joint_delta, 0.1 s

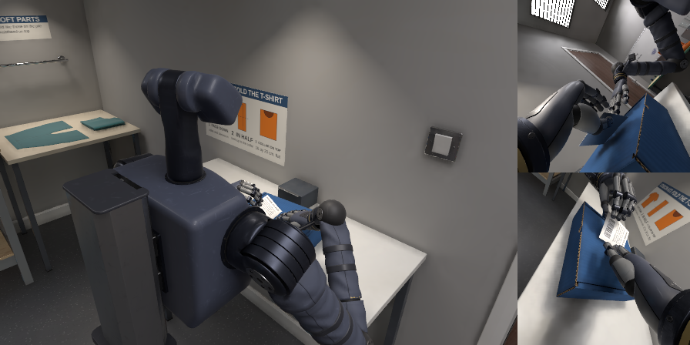R joints 23 21 -28 127 -129 87 158, 420 -37 886, 16 10 -98, 28 95 15, 29, tips 55 104 74, 27 143 97, 4 153 103, -18 145 98, -40 122 86. L joints -4 56 -15 121 -29 42 69, 393 121 951, 37 -81 -46, 8 52 -85, 19, tips 15 -30 124, 21 -63 126, 4 -63 125, -12 -64 122, -27 -66 109. Torso joints 647. Base. Camera -316 -516 1549, 67 59 -44, 67 -75 1

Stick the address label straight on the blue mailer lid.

R496503501510500503505501t500500500i500499500m500500500r500500500 L519490477504485474507499t500500500i499500500m500501501r500500500l500500500 B500500500
